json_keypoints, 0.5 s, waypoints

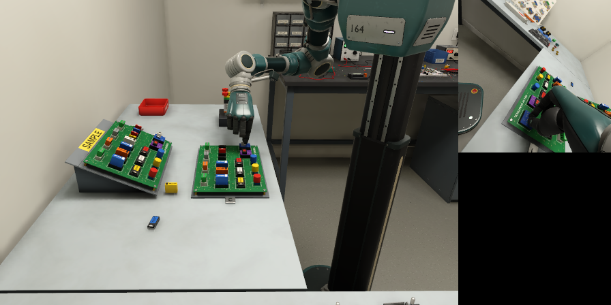R 227 -254 48, 1 0 -100, 63 78 0, 0, tips 14 40 124, 17 49 125, 6 44 71, -10 40 62, -21 39 56. Base. Camera 876 420 456, -59 -68 -44, -76 65 1
{"arm": {"points": [226.7, -253.6, 167.7, 221.1, -261.7, 47.7, 233.8, -246.2, 47.7], "thumb": [14.5, 40.0, 124.2], "index": [17.0, 48.9, 124.9], "middle": [6.1, 43.9, 70.6], "ring": [-9.8, 40.1, 62.5], "little": [-20.9, 39.2, 56.3]}, "base": [0.0, 0.0, 0.000]}

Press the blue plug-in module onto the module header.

{"arm": {"points": [227.2, -255.0, 154.3, 221.4, -262.6, 34.3, 234.0, -247.1, 34.3], "thumb": [18.5, 69.4, 111.1], "index": [22.7, 22.0, 111.0], "middle": [6.1, 44.0, 64.5], "ring": [-9.8, 41.2, 58.6], "little": [-21.3, 40.7, 52.5]}}
